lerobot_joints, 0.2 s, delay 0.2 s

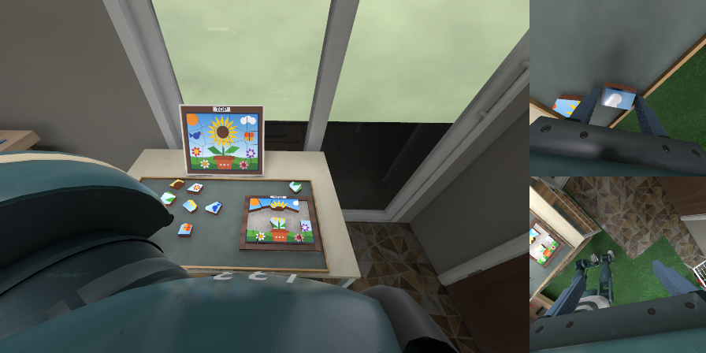R joints -9 132 34 100 -45 100 -150, 362 -316 1281, 0 0 -100, 0 -100 0, 110. L joints 45 115 -115 116 -107 23 -25, 74 524 805, 0 0 -100, -53 -85 0, 59. Torso joints 440. Base. Head 32 46. Camera 98 43 1369, 59 37 -72, 53 -85 0
{"right_j1.pos": -9.3, "right_j2.pos": 132.0, "right_j3.pos": 34.4, "right_j4.pos": 99.7, "right_j5.pos": -44.9, "right_j6.pos": 99.5, "right_j7.pos": -149.8, "right_grip.pos": 100, "left_j1.pos": 44.5, "left_j2.pos": 115.3, "left_j3.pos": -114.6, "left_j4.pos": 115.8, "left_j5.pos": -106.7, "left_j6.pos": 22.7, "left_j7.pos": -25.4, "left_grip.pos": 54, "t1.pos": 440.1, "forward.pos": 0.0, "left.pos": 0.0, "turn_left.pos": 0.0, "pan.pos": 31.9, "tilt.pos": 46.0}

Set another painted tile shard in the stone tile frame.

{"right_j1.pos": -9.3, "right_j2.pos": 132.0, "right_j3.pos": 34.4, "right_j4.pos": 99.7, "right_j5.pos": -44.9, "right_j6.pos": 99.5, "right_j7.pos": -149.8, "right_grip.pos": 100, "left_j1.pos": 44.6, "left_j2.pos": 115.3, "left_j3.pos": -114.6, "left_j4.pos": 115.8, "left_j5.pos": -106.7, "left_j6.pos": 22.7, "left_j7.pos": -25.4, "left_grip.pos": 38, "t1.pos": 440.1, "forward.pos": -0.2, "left.pos": 0.2, "turn_left.pos": 0.0, "pan.pos": 31.9, "tilt.pos": 45.9}
